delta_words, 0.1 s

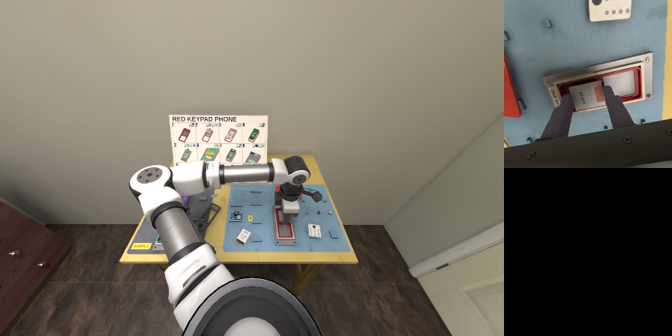R 119 550 337, -1 100 -1, 0 -1 -100, 43. Base. Head 0 43. Camera 588, 0 68 73, 100 0 0

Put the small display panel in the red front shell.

R right 1 tipaway 0 close 2 B500500500
